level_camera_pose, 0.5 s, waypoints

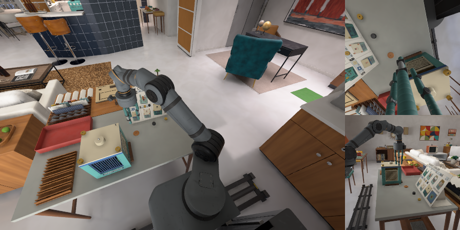R -250 597 517, -3 100 0, 67 3 -74, 48. Base. Camera 875, 0 74 67, 100 0 0
R437649379497600500567503426048 B500500500

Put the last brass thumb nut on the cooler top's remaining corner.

R469654415495600501581505441049
